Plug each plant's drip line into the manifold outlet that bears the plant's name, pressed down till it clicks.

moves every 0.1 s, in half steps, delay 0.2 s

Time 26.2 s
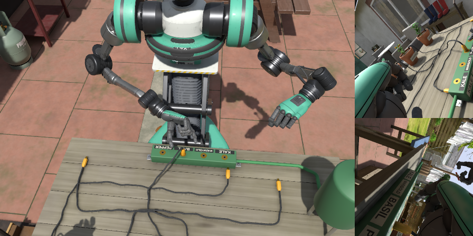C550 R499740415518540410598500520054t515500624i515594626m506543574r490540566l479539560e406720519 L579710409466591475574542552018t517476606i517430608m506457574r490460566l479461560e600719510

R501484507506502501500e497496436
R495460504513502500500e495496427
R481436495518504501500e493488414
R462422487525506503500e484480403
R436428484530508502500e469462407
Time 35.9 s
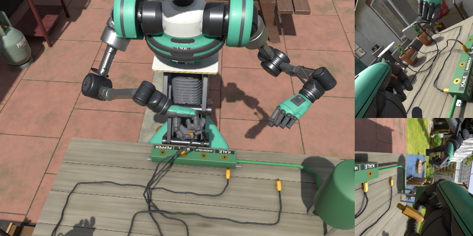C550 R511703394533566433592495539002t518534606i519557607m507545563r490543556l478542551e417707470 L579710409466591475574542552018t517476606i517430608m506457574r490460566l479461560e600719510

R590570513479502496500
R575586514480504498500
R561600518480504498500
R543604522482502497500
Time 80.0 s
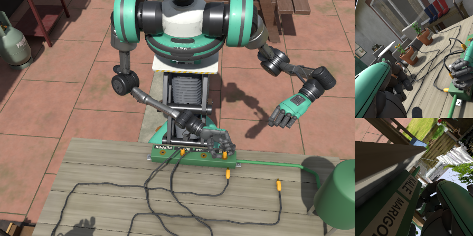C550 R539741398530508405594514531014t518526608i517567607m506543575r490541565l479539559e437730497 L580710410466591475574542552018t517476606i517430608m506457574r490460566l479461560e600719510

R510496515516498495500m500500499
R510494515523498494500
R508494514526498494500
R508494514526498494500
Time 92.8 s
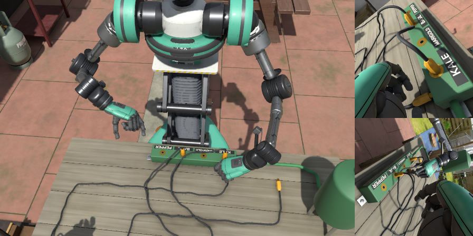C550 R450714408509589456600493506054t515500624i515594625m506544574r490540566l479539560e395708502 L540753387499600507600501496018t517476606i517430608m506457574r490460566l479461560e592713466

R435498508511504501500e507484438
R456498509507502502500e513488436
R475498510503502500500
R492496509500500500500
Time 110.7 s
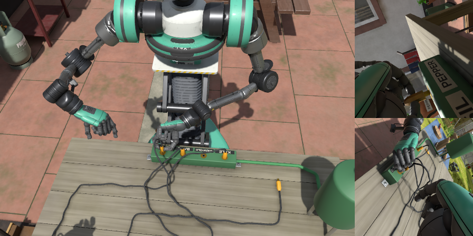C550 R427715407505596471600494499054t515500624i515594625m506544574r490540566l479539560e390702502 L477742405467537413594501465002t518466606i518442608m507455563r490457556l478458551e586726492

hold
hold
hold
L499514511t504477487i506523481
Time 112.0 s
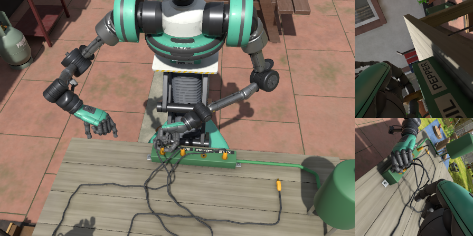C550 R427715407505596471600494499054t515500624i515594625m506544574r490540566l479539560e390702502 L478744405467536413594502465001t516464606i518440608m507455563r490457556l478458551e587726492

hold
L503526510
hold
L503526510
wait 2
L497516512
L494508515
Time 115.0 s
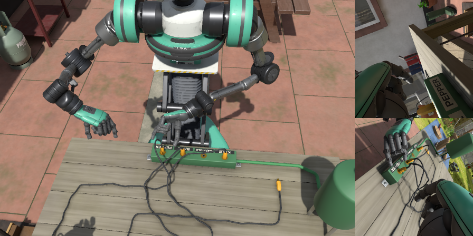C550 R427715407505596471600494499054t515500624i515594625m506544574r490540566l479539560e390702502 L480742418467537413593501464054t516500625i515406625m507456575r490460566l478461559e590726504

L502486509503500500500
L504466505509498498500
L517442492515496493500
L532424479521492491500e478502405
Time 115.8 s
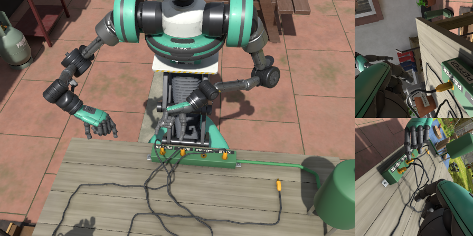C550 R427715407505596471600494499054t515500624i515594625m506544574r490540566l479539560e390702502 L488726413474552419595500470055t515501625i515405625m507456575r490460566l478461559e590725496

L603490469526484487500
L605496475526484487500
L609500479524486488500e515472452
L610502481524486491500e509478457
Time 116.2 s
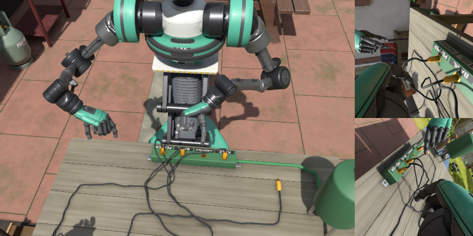C550 R427715407505596471600494499054t515500624i515594625m506544574r490540566l479539560e390702502 L508720405488569429598495479055t515501625i515405625m507456575r490460566l478461559e598719487

L609504479525486493500e503480456
L608508475523488494500e500482452
L607512471522490495500e494484448
L606518469522492498500t500498500i500504500e489488442
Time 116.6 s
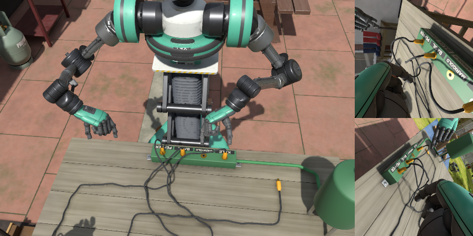C550 R427715407505596471600494499054t515500624i515594625m506544574r490540566l479539560e390702502 L531719400499581442599491487055t515501625i515405625m507456575r490460566l478461559e607712486

L602520467520494499500t500495499i500509493e484488436
L599524467518494501500t500491493i500513485e481490431
L595530468517496502500t500489486i501512484
L590540469515500503500t501489484i502510490
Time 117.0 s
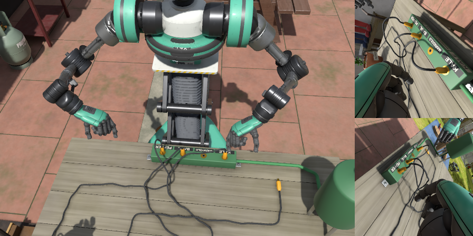C550 R427715407505596471600494499054t515500624i515594625m506544574r490540566l479539560e390702502 L553723393504590456599491490050t515498624i515411624m507456575r490460566l478461559e611707486

L585548468514502502500t501491489i502509497
L576554467512502503500t501489494i501503499
L559560465511506504500t500495499i500501499
L538564464508510504500t500495498i501509497m500500498r500500499l501500499
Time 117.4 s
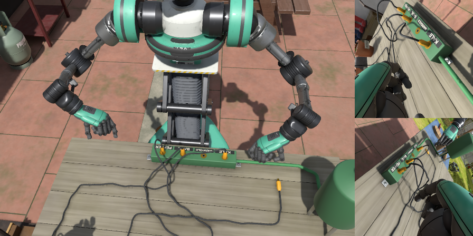C550 R427715407505596471600494499054t515500624i515594625m506544574r490540566l479539560e390702502 L572731384502595469599494490027t516484608i517426608m507456575r490460566l478461559e612704481

L513558469502510503500t500503500i500502500m499500500r500500499l501500500
L492544473498512501500t500499500i500500501r500499500
L478522482493512501500t500497500i500503500m500500501r500499500
L470500488490512500500t501486496i502514495m501500497r500500498l500500498
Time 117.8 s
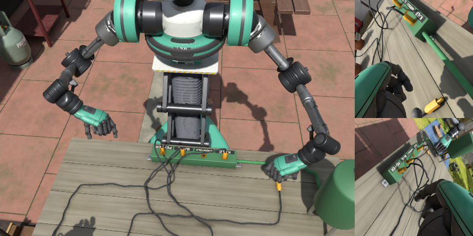C550 R427715407505596471600495499054t515500624i515594625m506544574r490540566l479539560e390702502 L584747376498598480599500487018t517478606i517433606m506456574r490460566l479461559e607703470

Lt500499500i500501500m501500500r500501500l500500501
L463472499t500503501i499493502m500500501
Lr500500501
hold
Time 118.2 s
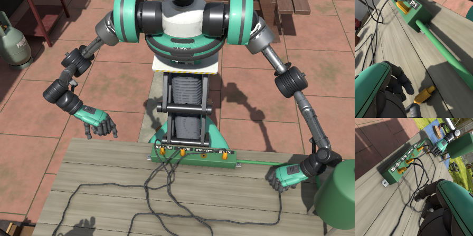C550 R427715407505596471600495499054t515500624i515594625m506544574r490540566l479539560e390702502 L585754373496599484599502486007t517470605i518439605m507457573r490460565l479461558e603702465

Li500499500
hold
L459468500
hold
L460468498
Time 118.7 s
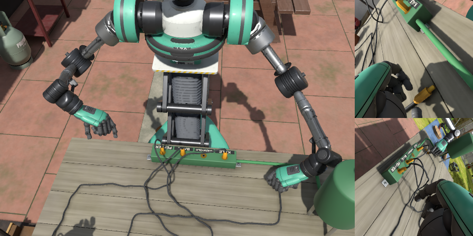C550 R427715407505596471600494499054t515500624i515594625m506544574r490540566l479539560e390702502 L586754373497599484599501487018t517476606i517430608m506457574r490460566l479460560e603702465

hold
hold
hold
L458474502
L454482503483510501500
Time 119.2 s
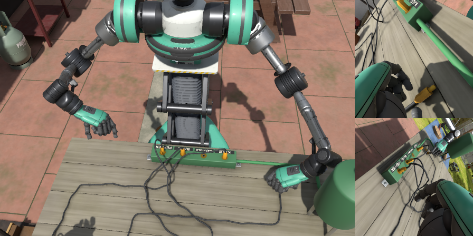C550 R427715407505596471600494499054t515500624i515594625m506544574r490540566l479539560e390702502 L585754372497599484599501487018t517476606i517430608m506457574r490460566l479460560e603702464

L453490502
L456492502
L459486500484512500500
L460480498
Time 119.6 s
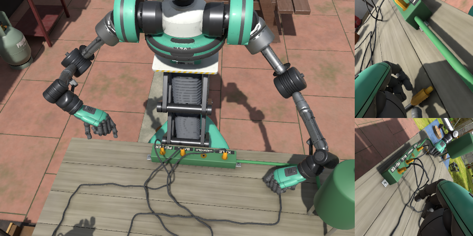C550 R427715407505596471600494499054t515500624i515594625m506544574r490540566l479539560e390702502 L584758373496599483599502488018t517476606i517430608m506457574r490460566l479460560e602704465

hold
hold
hold
L460466498i500500501
Lt500497500i500502501
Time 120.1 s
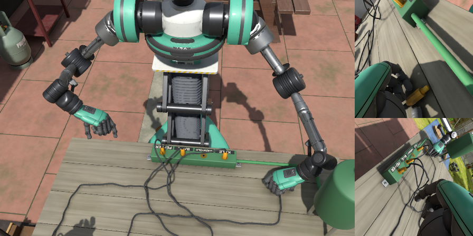C550 R427715407505596471600494499054t515500624i515594625m506544574r490540566l479539560e390702502 L584760373496599483599502488018t517476606i517430607m506457574r490460566l479460560e602704465

Lt500495500i500504501
L460466498i501504501
Lt501497500i501505500
Li501505500
Lt500499500i500505500
Lt500498500i500504501
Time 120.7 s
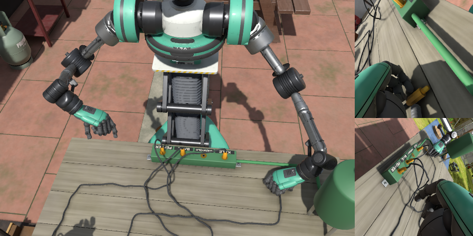C550 R427715407505596471600494499054t515500624i515594625m506544574r490540566l479539560e390702502 L584760373497599483599502488011t517471606i518434608m506457574r490460566l479460560e602704465

Lt500497500i500504501
Lt500497500i500505500
Lt500501500i500501500
Lt501495497i501506497m500500498r500500499l500500499
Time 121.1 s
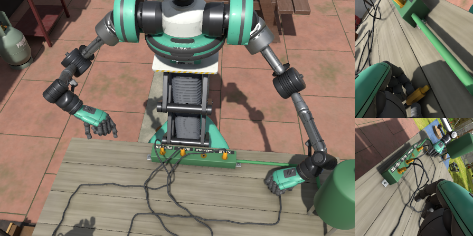C550 R427715407505596471600494499054t515500624i515594625m506544574r490540566l479539560e390702502 L584760373497599484599502489006t518469607i518440608m506457574r490460566l479460560e602704465

Lt501488493i502511493m500500497r500500497l500500497
Lt502483491i503514491m500500497
Lt502485492m500500497r500500497l501500497
Lt501486494i502513493m500500497r500500497
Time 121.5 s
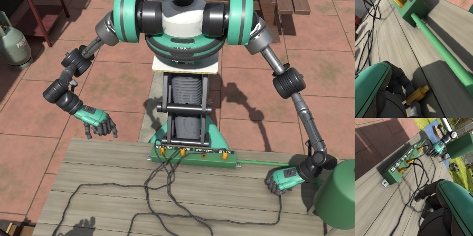C550 R427715407505596471600494499054t515500624i515594625m506544574r490540566l479539560e390702502 L584760373497599484599501488003t518467606i518442607m506457573r490460565l479460559e602704465

Lt501491497i502510496m500500497r500500497l501499498
L459466500t500494498i498508497m500500497r500500497l500500498
Lt502492496i495508496m500500497r500500497l500500498
Li499510495m500500497l500500498
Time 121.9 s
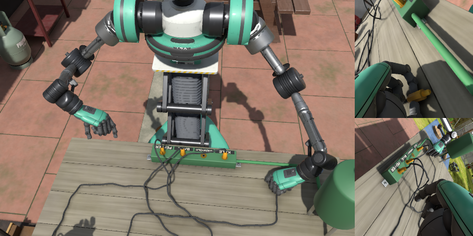C550 R427715407505596471600494499054t515500624i515594625m506544574r490540566l479539560e390702502 L584760373497599483599502488001t517466606i525443607m506456569r490460561l479460555e602704465

Li501509496m500500497r500499498l500499498
Lt501493496i501507496l500499498
L462454500480512501500i501507497m500499498
L464438503478512502500r499499499l500499499
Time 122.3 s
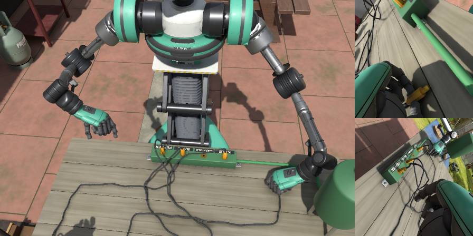C550 R427715407505596471600494499054t515500624i515594625m506544574r490540566l479539560e390702502 L584760373497599484599502488002t518467606i518442608m506456565r491460558l479460553e602704465

L466416509474512503500
L464398516470510504500
L459390522467510506500r500498499
L456394528468510508500t501491496i502510495
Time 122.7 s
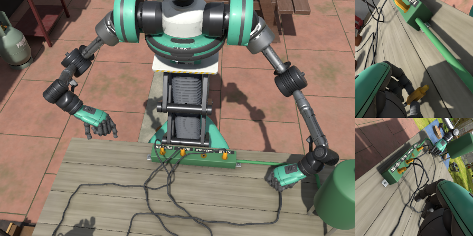C550 R427715407505596471600494499054t515500624i515594625m506544574r490540566l479539560e390702502 L584753373496597478599502488003t518467606i518441608m506455563r490459557l478458551e605704469

L451402532469508509500t501490495i502511494
L445410534471508508500t502488494i503513493
L436418536471508508500t502486493i503514492
L430426538471508508500t502485492i501516490
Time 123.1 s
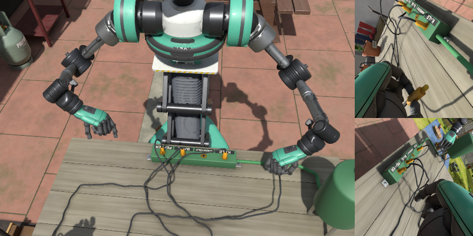C550 R427715407505596471600494499054t515500624i515594625m506544574r490540566l479539560e390702502 L579732375491591459599503485003t518467606i518441608m506455563r490457556l478458551e610704478

L424434543473506508500
L419442546473506508500t503484491
L415452547471506508500
L413460549471506508500
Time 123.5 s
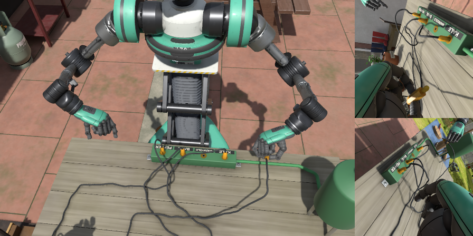C550 R427715407505596471600494499054t515500624i515594625m506544574r490540566l479539560e390702502 L565716380486581443598504481002t518466606i520442608m506455563r490457556l478458551e610707484

L413470549472506510500
L411480548472506510500
L408494545472506510500
L408508538471506508500t502487493i501514491
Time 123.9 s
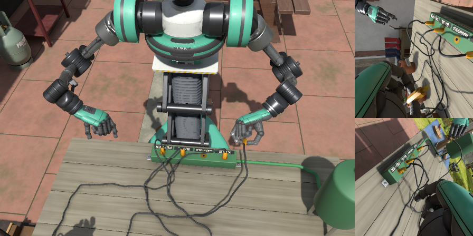C550 R427715407505596471600494499054t515500624i515594625m506544574r490540566l479539560e390702502 L547707388481568429597503477002t518466606i520442608m506455563r490457556l478458551e607713491

L412530537471506508500t502485492i501515490
L420552538472506507500
L439574536474504506500i501516490
L457590532475504507500
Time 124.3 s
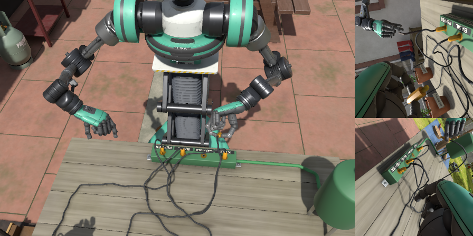C550 R427715407505596471600495499054t515500624i515594625m506544574r490540566l479539560e390702502 L526707395475550417596503473002t518466606i521442608m506455563r490457556l478458551e600719499

L476594522477504506500i501515490
L492584506480504503500t502490495i501511493m500499499e476516470
L499560496486502501500t502494498i501507496l500500499
L501536492491502502500i501507496
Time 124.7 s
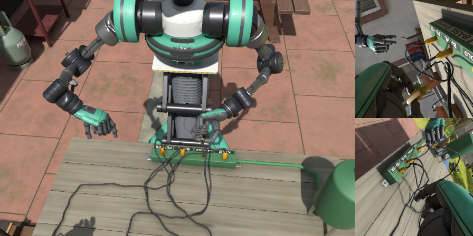C550 R427715407505596471600494499054t515500624i515594625m506544574r490540566l479539560e390702502 L515723400471533410595502470002t518466606i519442608m506455563r490457556l478458551e596721513

L503520495
L504510502497500500500t499492496i501509496
hold
hold
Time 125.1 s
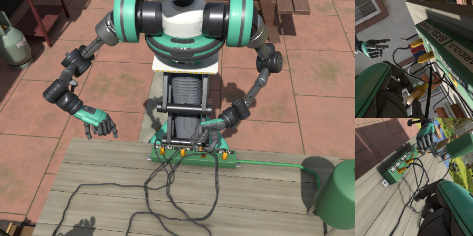C550 R427715407505596471600494499054t515500624i515594625m506544574r490540566l479539560e390702501 L514731397469526409595501468004t520467606i518441608m506454562r490457556l478458550e596722513

L504504505
hold
hold
L508506507
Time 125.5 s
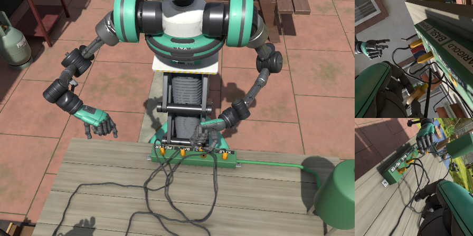C550 R427715407505596471600494499054t515500624i515594625m506544574r490540566l479539560e390702502 L514731397469525408595500468004t519467606i518441608m506454562r490457556l478458550e596722513

hold
hold
hold
L506512508
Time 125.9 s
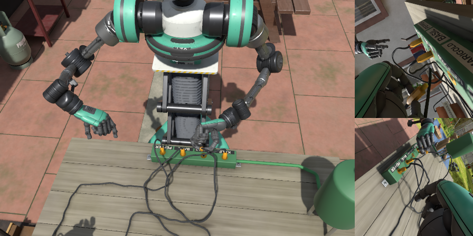C550 R427715407505596471600494499054t515500624i515594625m506544574r490540566l479539560e390702502 L515731397469525408595500468004t519467606i518441608m506454562r490457556l478458550e596722513

L509520508
L511530507
L511534504
L508534501
L504532499
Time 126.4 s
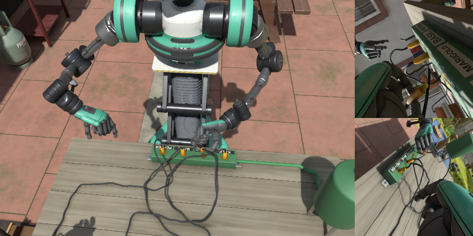C550 R427715407505596471600494499054t515500624i515594625m506544574r490540566l479539560e390702502 L516734398469525408595500468004t519467606i518441608m506454562r490457556l478458550e596721514

L503520500
hold
hold
hold
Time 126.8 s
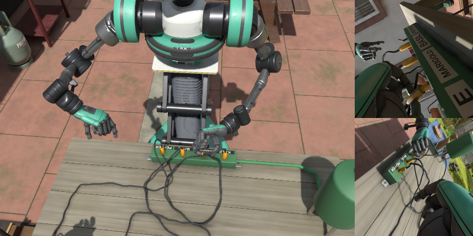C550 R427715407505596471600494499054t515500624i515594625m506544574r490540566l479539560e390702502 L516739397469525408595501468004t519467606i518441608m506454562r490457556l478458550e595722514

hold
hold
L503506507
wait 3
L504506505
L504508502
L504512502
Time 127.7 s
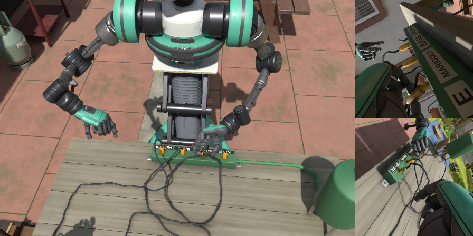C550 R427715407505596471600494499054t515500624i515594625m506544574r490540566l479539560e390702502 L516739397469525408595500468004t519467606i518441608m506454562r490457556l478458550e595722514

L504514505
L503514507
hold
L503506510
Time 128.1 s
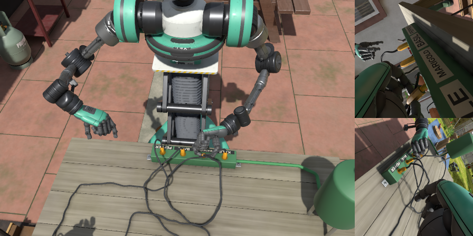C550 R427715407505596471600494499054t515500624i515594625m506544574r490540566l479539560e390702502 L517740396469525408595501468004t519467606i518441608m506454562r490457556l478458550e595722514

L504504515
L508504519
L507506522m500500501l500500501
L507508522t500492496i502510494
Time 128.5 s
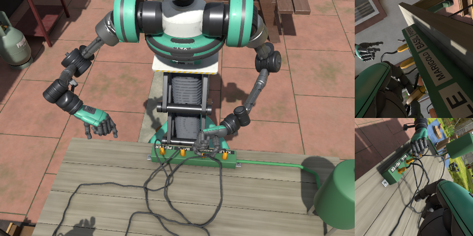C550 R427715407505596471600494499054t515500624i515594625m506544574r490540566l479539560e390702502 L517741397469525408595501468004t518466606i518441609m506454562r490457556l478458550e595722515

L507510522t501490495i502512493
L507510518t502488495i503513492
Lt501487494i503515491
Lt502486493i503516490
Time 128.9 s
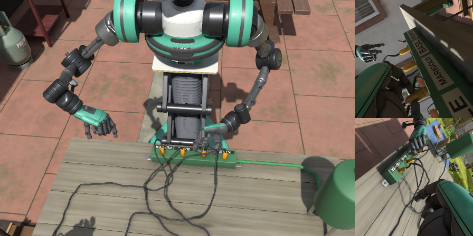C550 R427715407505596471600494499054t515500624i515594625m506544574r490540566l479539560e390702502 L518741400469525408595500468003t518466606i518441609m506454563r490457556l478458551e596721518

Lt502484492i501518488
hold
hold
hold
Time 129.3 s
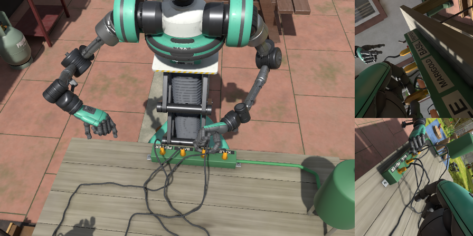C550 R427715407505596471600494499054t515500624i515594625m506544574r490540566l479539560e390702502 L518741401469525408595500468002t518465606i519441609m506454563r490457556l478458551e596721519

hold
hold
L504512505t503481489i504520486l501500500
L502516503t504474481i506526478
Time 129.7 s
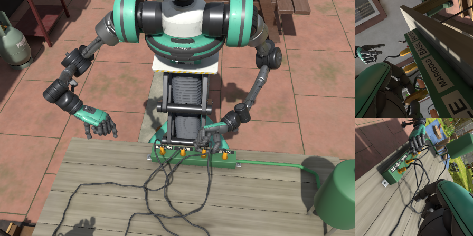C550 R427715407505596471600494499054t515500624i515594625m506544574r490540566l479539560e390702502 L518741401469525408595500468002t518465606i519441609m506454563r490457556l478458551e596721519

L505520503t505473480i507527477
L507522502t505472480
L505526503i507528478
L505528503
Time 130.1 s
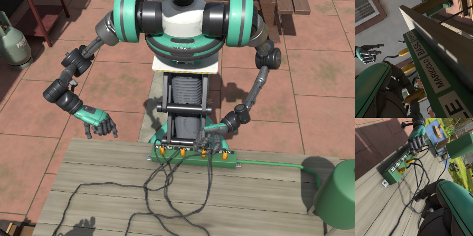C550 R427715407505596471600494499054t515500624i515594625m506544574r490540566l479539560e390702502 L518742400469525408595501468002t518465605i518441608m506454563r490457556l478458551e595721518

L508530504
L511528504
L512524503
L514526502502500499500
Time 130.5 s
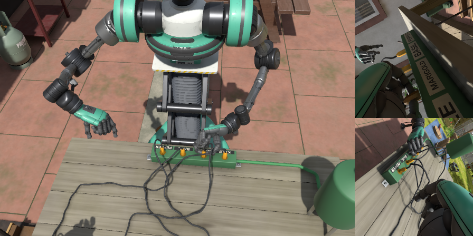C550 R427714408505596471600494499054t515500624i515594625m506544574r490540566l479539560e390702502 L518744400469524408595501468001t516464605i518440608m506454563r490457556l478458551e594722518

L513526500
L510526500
hold
hold
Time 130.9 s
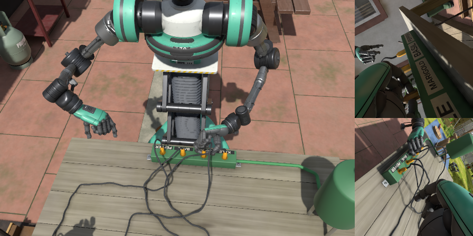C550 R427714408505595471600494499054t515500624i515594625m506544574r490540566l479539560e390702502 L518744401468525408595501468001t515462605i518439608m506454563r490457556l478458551e594721519

hold
L504516502
L501508504
L498502507
L495500507
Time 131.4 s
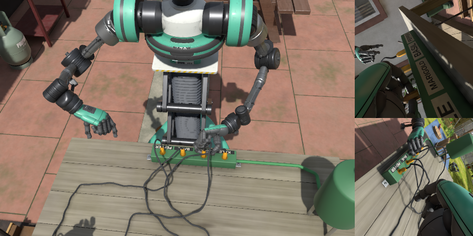C550 R427715407505596471600494499054t515500624i515594625m506544574r490540566l479539560e390702501 L518744401469525408595501468001t516462605i518439608m506454563r490457556l478458551e595721518

L496500508
hold
L498500507
hold
Lt503479486i505524485
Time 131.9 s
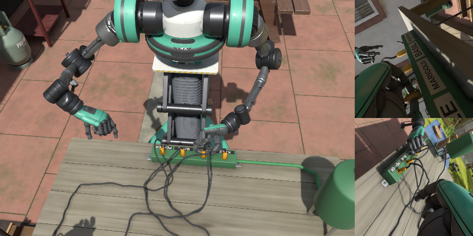C550 R428715407505596471600495499054t515500624i515594625m506544574r490540566l479539560e390702501 L518743401469525408595500468001t518463605i518440608m506454563r490457556l478458551e595721518

L498502507t501492496i502509496
L498504507t500501500i500499500
hold
L501506507t500498500
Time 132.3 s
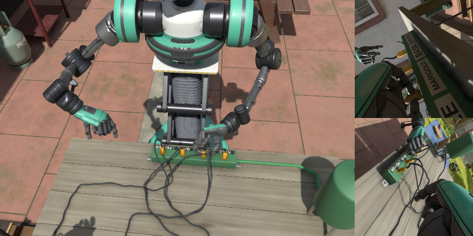C550 R428714407505596471600495499054t515500624i515594625m506544574r490540566l479539560e390702501 L518743401469525408595500468002t517465606i519440609m506454563r490457556l478458551e595721518

L501504517t500499500
L504502530t500502499i499496499
L508500545t500510499i499491499m500501505r500500503l500501501
L512500554t499516500i498486500m500501506r500500504l501502505e491508489
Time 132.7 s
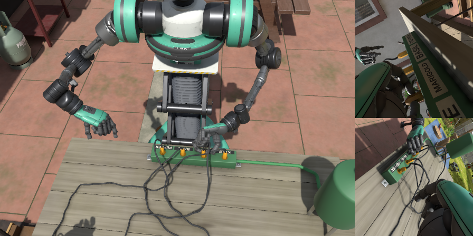C550 R427715407505596471600495499054t515500624i515594625m506544574r490540566l479539560e390702502 L518743402469525408595500468005t517467607i518439608m506454563r490457556l478458551e595721519

L514500553t498515503i497485504m500500506r500501504l500501504
L511502542t498515511i498484512m500500505r500502506l501502504
L507504525t499513515i499484516m500501505r500503504l501502503
Lt501515513r500502503l501501503
